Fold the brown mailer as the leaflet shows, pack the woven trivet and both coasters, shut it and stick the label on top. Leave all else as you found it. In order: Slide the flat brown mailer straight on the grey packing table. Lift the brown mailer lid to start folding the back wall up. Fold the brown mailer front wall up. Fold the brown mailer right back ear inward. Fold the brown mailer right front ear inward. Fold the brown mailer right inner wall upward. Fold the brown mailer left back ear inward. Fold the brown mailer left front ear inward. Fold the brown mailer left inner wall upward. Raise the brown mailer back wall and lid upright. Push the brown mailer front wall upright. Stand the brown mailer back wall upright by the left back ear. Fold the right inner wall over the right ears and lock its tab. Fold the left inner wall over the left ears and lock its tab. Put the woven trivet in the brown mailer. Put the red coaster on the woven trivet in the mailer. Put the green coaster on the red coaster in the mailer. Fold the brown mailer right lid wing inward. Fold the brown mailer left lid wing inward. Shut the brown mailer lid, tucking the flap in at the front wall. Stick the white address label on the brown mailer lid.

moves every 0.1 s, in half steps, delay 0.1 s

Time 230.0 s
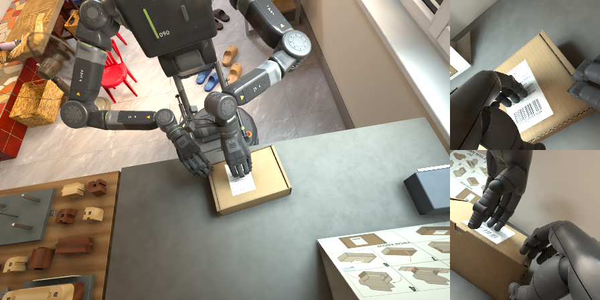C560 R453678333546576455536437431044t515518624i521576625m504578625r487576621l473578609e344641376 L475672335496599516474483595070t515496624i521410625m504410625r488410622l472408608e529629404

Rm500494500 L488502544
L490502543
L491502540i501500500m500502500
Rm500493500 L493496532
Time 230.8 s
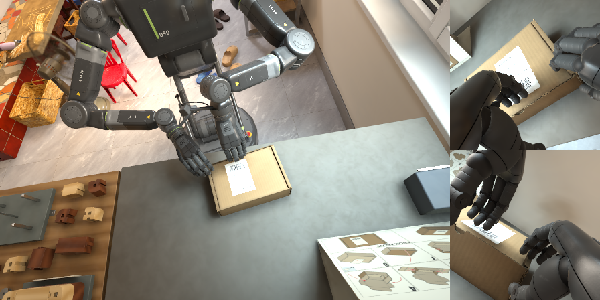C560 R452677333546577455536438430043t515518624i521576625m504577626r487576621l473578609e344641376 L472668345496599517474483595070t515496624i521411625m504411626r488410622l472408608e532631406

R474454519501500502500e470470496 L500454504e503476489
R448450514498502504500m500502499e452462505 L515450510496502500500e520474502
R421456506496506505500m500505500e433458520 L546448520487504498500e549474529
R402462498494508506500e419452532 L578456531480508498500
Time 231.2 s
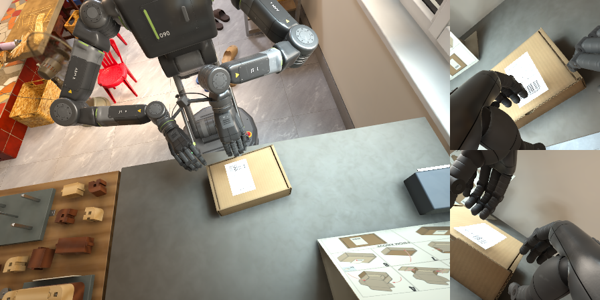C560 R443669336543577454536438430041t515518624i521576625m504573625r487576621l473578609e335634377 L476658347496599513475486596070t515496624i521411625m504410626r488410622l472408608e536626407

R398462494494508506500m500503500e414448540 L598462538475512496500
R398464494495506507500e418444547 L605470543475514496500
R398466494495506507500m500501500e421442552 L607474542475514496500
R397462492495508507500e427438558 L603472540475512496500
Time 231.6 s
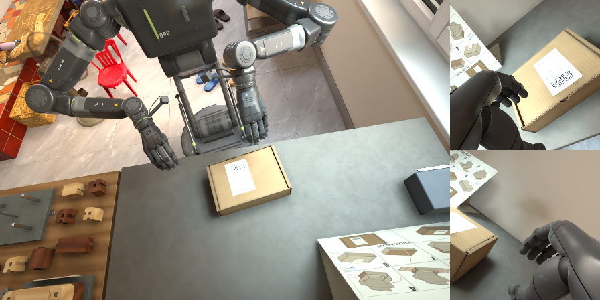C560 R422662334538577449535437431043t515518624i521576625m504576625r487576621l473578609e318622386 L496652354499600496484504599070t515496624i521411625m504410626r488410622l472408608e554621428

R395464493494508506500e431438565 L601476539476512495500
R398464494494508506500 L587478535479510496500
R400468495495506507500 L566484527485508497500
R414472494497506506500 L541488516490504499500
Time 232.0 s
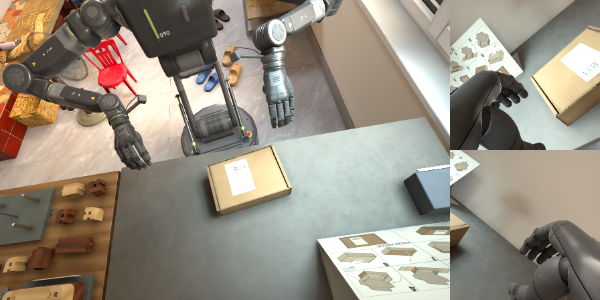C560 R401655333531577444534436431043t515518624i521576625m504576625r487576621l473578609e305610400 L514647361501598481491519598070t515496624i521411625m504410626r488410622l472408608e564615452

R437478495498504504500 L517494506496502500500
R463488496
R484494496498502501500
hold
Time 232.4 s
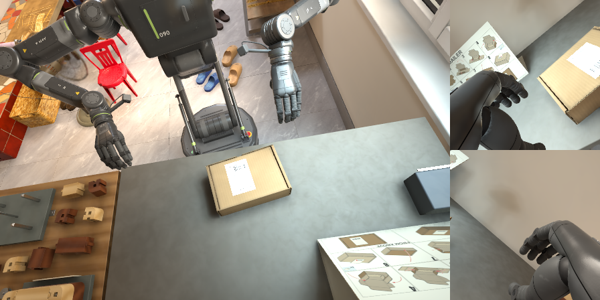C560 R391652332529577442534436432043t515518624i521576625m504576625r487576621l473578609e301604407 L516647361501598479492521597070t515496624i521411625m504410626r488410622l472408608e565613455

hold
hold
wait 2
L499500498
hold
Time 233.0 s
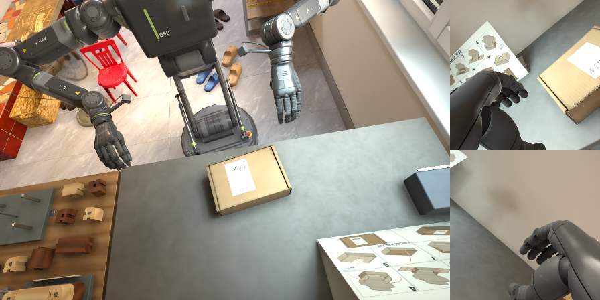C560 R391652332528576442534435432043t515518624i521576625m504576625r487576621l473578609e301604407 L516647361501598479492521597070t515496624i521411625m504410626r488410622l472408608e565613455

hold
L502500499
hold
L500500500
L497500499
L485506495502498499500
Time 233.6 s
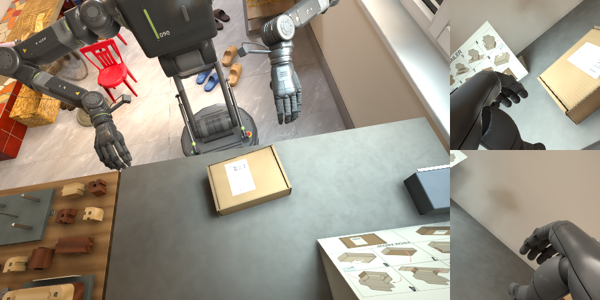C560 R391652332528576442534435432043t515518624i521576625m504576625r487576621l473578609e301604407 L516647361501598479492521597070t515496624i521411625m504410626r488410622l472408608e565614454

L470512487504496500500
R500500500 L448522477510494501500
L428528467514492504500
L414534462515490503500
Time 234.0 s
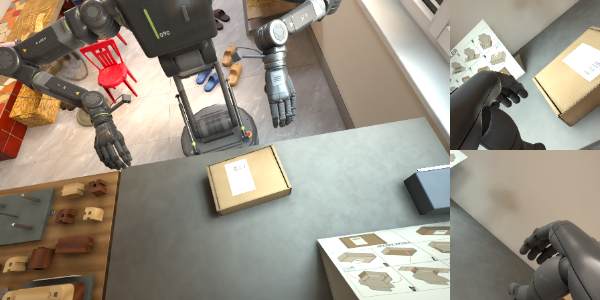C560 R391652332528576442534435432043t515518624i521576625m504576625r487576621l473578609e301604407 L508650358501599484489516598070t515496624i521411625m504410626r488410622l472408608e560620442

L409538462517490502500e438538388
L409540462517490502500e429532393
L409538462517488502500e423528401
L409536462515488503500e417526412
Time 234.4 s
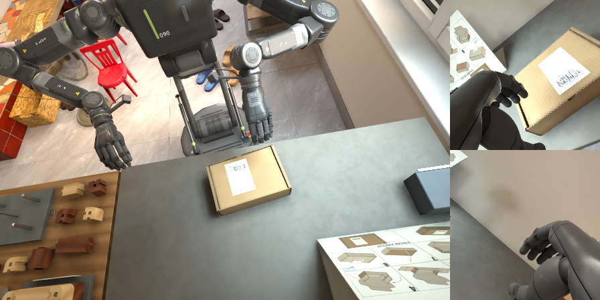C560 R391652332528576442534436432043t515518624i521576625m504576625r487576621l473578609e301605407 L492657351500600494483506598070t515496624i521411625m504410626r488410622l472408608e551626425

L415536464515490503500
L433542472513492502500
L459546484508496502500
L483544494503498501500
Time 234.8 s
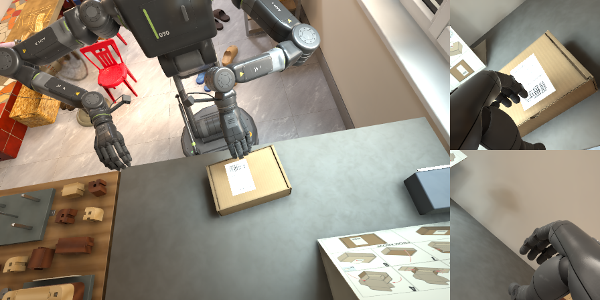C560 R391652332528576442534436431043t515518624i521576625m504576625r487576621l473578609e302604407 L474667344499600506475494597070t515496624i521411625m504410626r488410622l472408608e533632409

L497538499
L501530502
L501522502
L501512502
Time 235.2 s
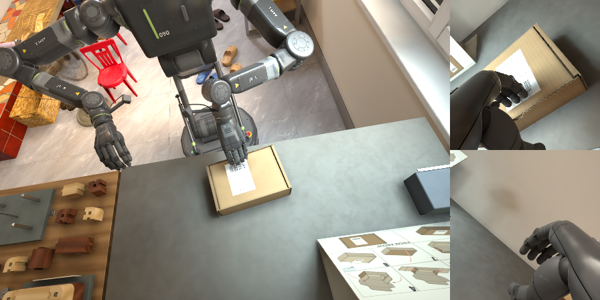C560 R391652332528576442534435432043t515518624i521576625m504576625r487576621l473578609e302604406 L473673343499600506475494597070t515496624i521411625m504411625r488410622l472408608e532635409

L502512503
hold
hold
Li500499501
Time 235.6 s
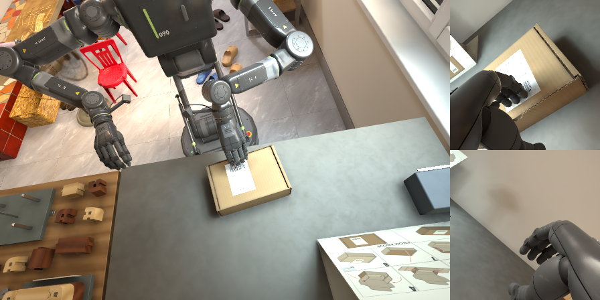C560 R391652332528576442534435432043t515518624i521576625m504576625r487576621l473578609e302604407 L473674343499600505474495597069t515496624i521411625m504412625r488410622l472408608e532635410

Lm501498501
hold
Lm501498501
hold
L502502503i500498500
L502486503
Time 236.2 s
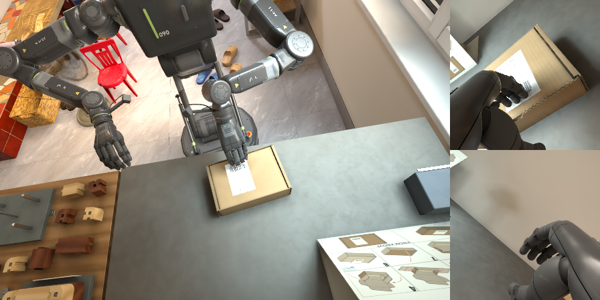C560 R391652332528576442534435432043t515518624i521576625m504576625r487576621l473578609e302604407 L473673343499600505474495597070t515496624i521411626m504410625r488410622l472408608e532635410

L505464501
L511444503501502502500i500500499e513470490
L529438514496504500500i500501499m499501499
L557446527490506499500
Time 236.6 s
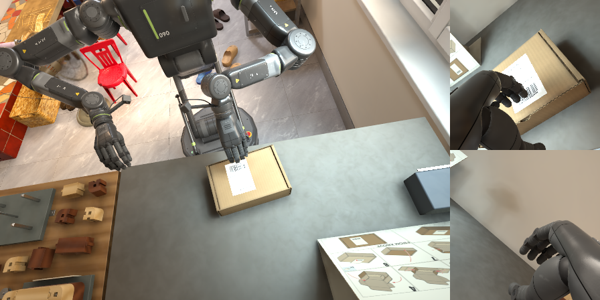C560 R391652332528576442534436431043t515518624i521576625m504576625r487576621l473578609e301605407 L475665344499600505476495597071t515496624i521410625m504410626r488410622l472408608e535631409

L581454537486508499500
L596460542485510497500
L599458545482512497500
L599460545482512497500e580460608
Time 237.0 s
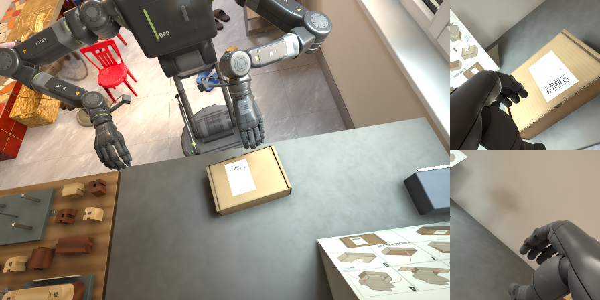C560 R392652332529576442534435432043t515518624i521576625m504576625r487576621l473578609e302604407 L493656351500600494482506598070t515496624i521411625m504410625r488410622l472408608e551626425

L597462544482512497500
L596462542483512498500
L580468535486510499500
L561476525490506499500
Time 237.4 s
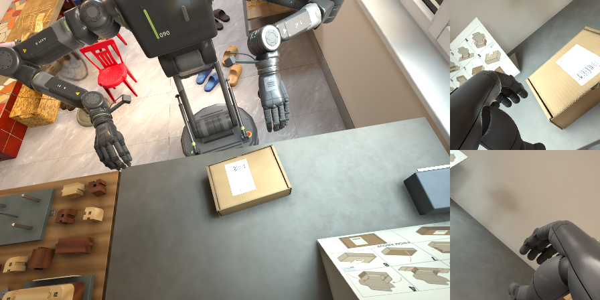C560 R391652332528576442534435432043t515518624i521576625m504576625r487576621l473578609e301604407 L511649359501598482490518598070t515496624i521411625m504410625r488410622l472408608e563617448

L538486515495504499500
hold
hold
hold
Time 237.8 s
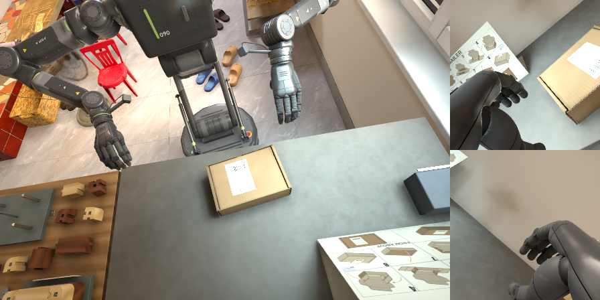C560 R391652332528576442534435432043t515518624i521576625m504576625r487576621l473578609e301604407 L516647361501598479492521598070t515496624i521411625m504410625r488410622l472408608e565614455

hold
L491504489502502499500
L478510473504504500500
L460520454509508499500
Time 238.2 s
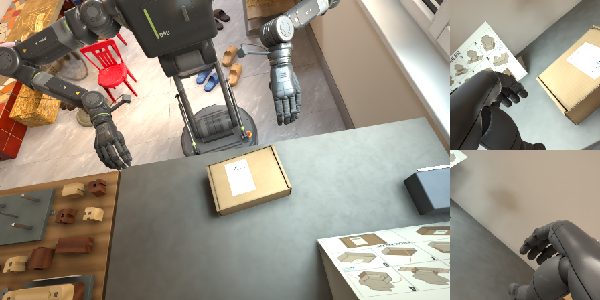C560 R391652332528576442534435432043t515518624i521576625m504576625r487576621l473578609e301604407 L514648359501598481494519598070t515496624i521411625m504410625r488410622l472408608e564616451

L448528438513510499500
L440534428515512498500
L436534424516514500500e451522399
L433534423514514501500e447514404
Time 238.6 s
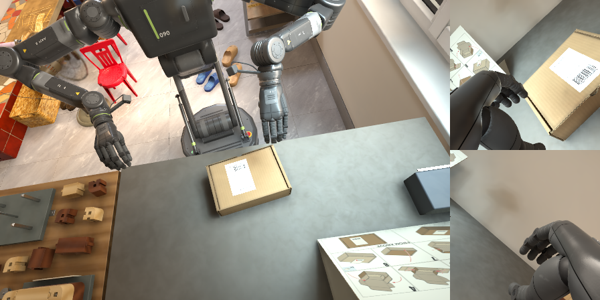C560 R391652332528576442534436432043t515518624i521576625m504576625r487576621l473578609e301604407 L502655345501600491502509600070t515496624i521411625m504410625r488410622l472408608e556622432

L433534423513514499500
L433536423515514498500
L434536425515514498500
L443536433513512499500
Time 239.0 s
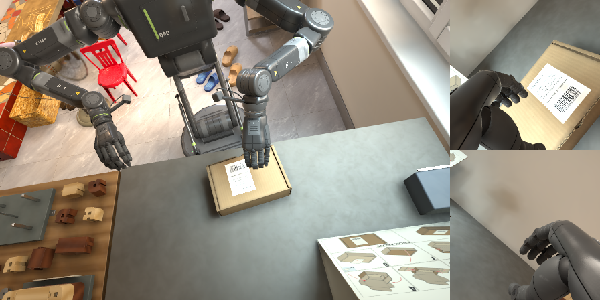C560 R391652332528576442534436432043t515518624i521576625m504576625r487576621l473578609e302604407 L489662330501600502512498599070t515496624i521411625m504410625r488410622l472408608e543624413

L454538448509510499500
L474538471
L490540490500502500500
R502496503 L503536501
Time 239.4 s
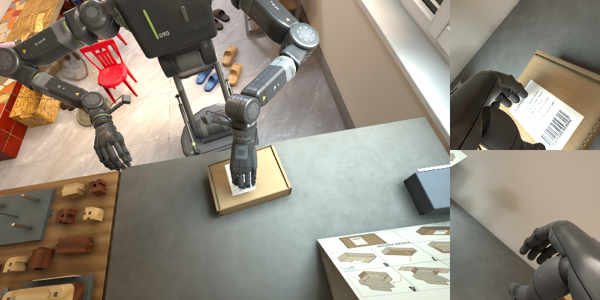C560 R391652331528576442534436431043t515518624i521576625m504576625r487576621l473578609e302604407 L482670323502600507517493598070t515496624i521411625m504410625r488410622l472408608e534627406

L504530502
L502516503
hold
Li500500501m501499501
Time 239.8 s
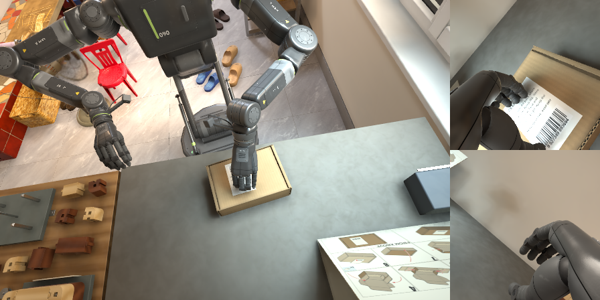C560 R391652332528576442534435432043t515518624i521576625m504576625r487576621l473578609e301604407 L482673323501600505516495598070t515496624i521411625m503411624r488410622l472408608e534628407

L502508503
L502498503
L501488506i500499500m501499501
L498486520
L496486533
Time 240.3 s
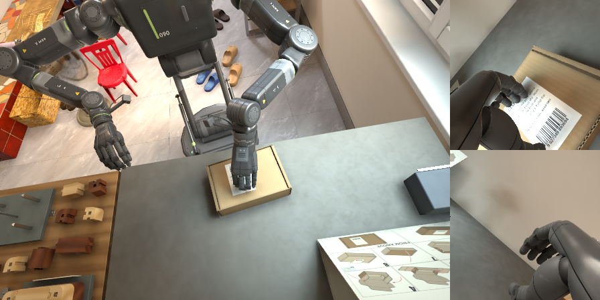C560 R391652332528576442534436431043t515518624i521576625m504576625r487576621l473578609e301604407 L482672323501600506516494598070t515496624i521411626m505410626r488410622l472408608e534628407

L494498538m499500500
L494506533
L498516520e507504508
L500518507
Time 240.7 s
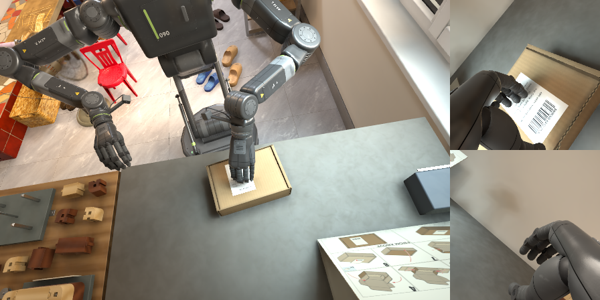C560 R391652332528576442534435432043t515518624i521576625m504576625r487576621l473578609e301604407 L481672330501600506516493598070t515496624i521410625m504410626r488410622l472408608e537629410

L501514502
L502512503503500501500
hold
hold
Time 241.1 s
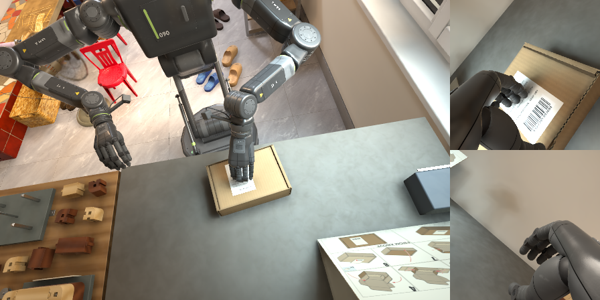C560 R391652332528576442534435432043t515518624i521576625m504576625r487576621l473578609e301604407 L480673330501600505516495599070t515496624i521410625m504411625r488410622l472408608e537629410

L502500503m501499501
L501490506
L498486517i500501500
L495486531
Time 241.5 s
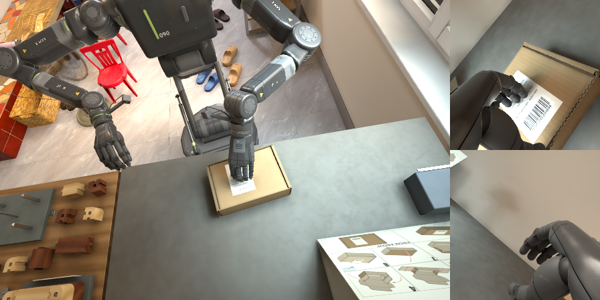C560 R391652332528576442534436431043t515518624i521576625m504576625r487576621l473578609e301604407 L480672331501600507516493598070t515496624i521410625m504410626r488410622l472408608e537629410

L493498536
L495508531
L497516518
L500518507
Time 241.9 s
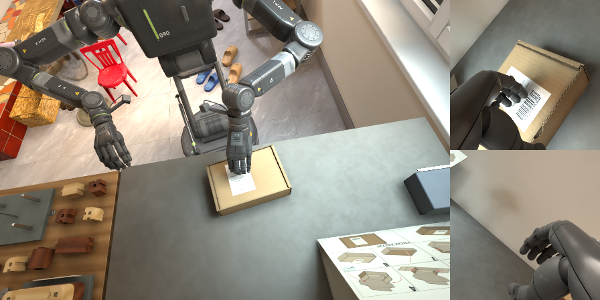C560 R391652332528576442534435432043t515518624i521576625m504576625r487576621l473578609e301604407 L479673337501600507516493598070t515496624i521411625m504410626r488410622l472408608e539630412

L502514503
hold
Lm500499500
L502508503
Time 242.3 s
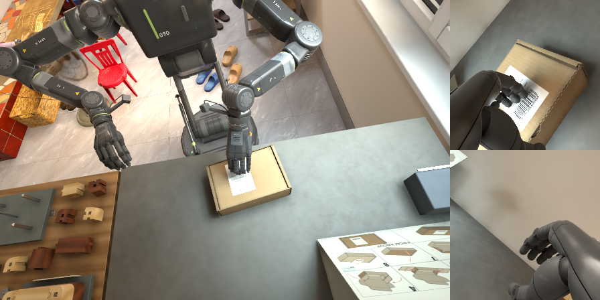C560 R391652332528576442534435432043t515518624i521576625m504576625r487576621l473578609e301604407 L479673336501600505516495599070t515496624i521411625m504411625r488410622l472408608e539631413

L502494503
L504476502m499500501
L506454503
L515440510498498501500m500501500
L536442526493492500500e535472524
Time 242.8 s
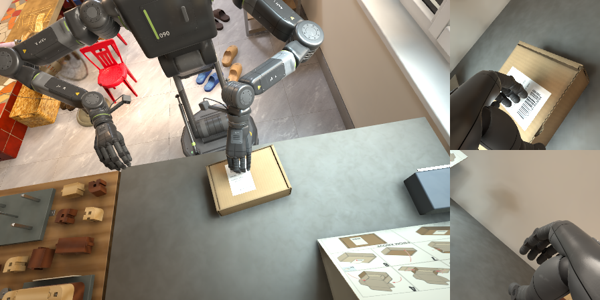C560 R391652332528576442534436432043t515518624i521576625m504576625r487576621l473578609e301604407 L479668337501600507516493598070t515496624i521411625m503410625r488410622l472408608e541628413

L558450541487488501500e554476550
L578458552484486500500
L584460558483486503500
L587460559482484501500
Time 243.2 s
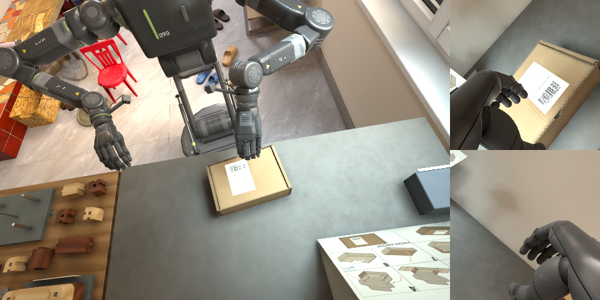C560 R391652332528576442534436431043t515518624i521576625m504576625r487576621l473578609e301605407 L489659343501600499509501600070t515496624i521411625m504411625r488410622l472408608e549624421

L588460560482484501500
L584462558482484501500
L579464554484486500500
L563472542487488501500
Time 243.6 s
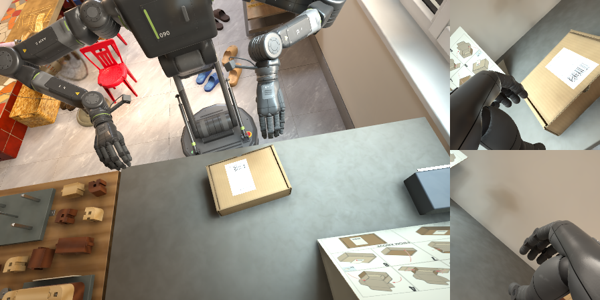C560 R391652332528576442534435432043t515518624i521576625m504576625r487576621l473578609e301604407 L508650356501599484497516599070t515496624i521411625m504411625r488410622l472408608e563618447

L542482529491492501500
L521490513
hold
hold
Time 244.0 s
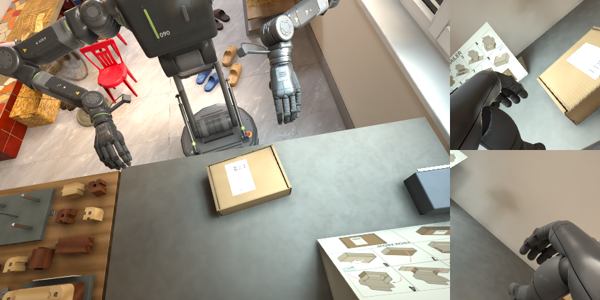C560 R391652332528576442534435432043t515518624i521576625m504576625r487576621l473578609e301604407 L516647361502598479493521597070t515496624i521411625m504411625r488410622l472408608e565615455

hold
hold
hold
hold
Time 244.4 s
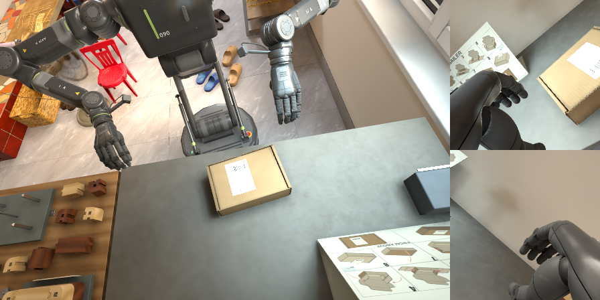C560 R391652332528576442534435432043t515518624i521576625m504576625r487576621l473578609e301604407 L516647361502598479493521597070t515496624i521411625m504411625r488410622l472408608e565614455

hold
hold
hold
hold
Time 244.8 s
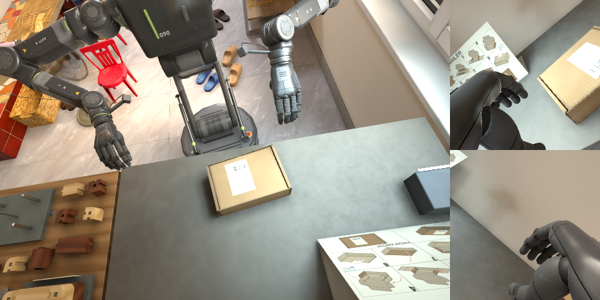C560 R391652332528576442534435432043t515518624i521576625m504576625r487576621l473578609e301604407 L516647361502598479493521597070t515496624i521411625m504411625r488410622l472408608e565614455

hold
hold
hold
hold
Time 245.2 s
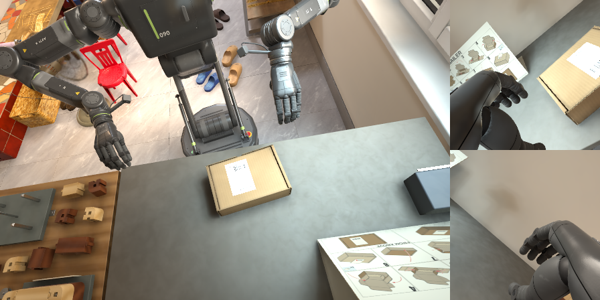C560 R391652332528576442534435432043t515518624i521576625m504576625r487576621l473578609e301604407 L516647361502598479493521597070t515496624i521411625m504411625r488410622l472408608e565614455

done
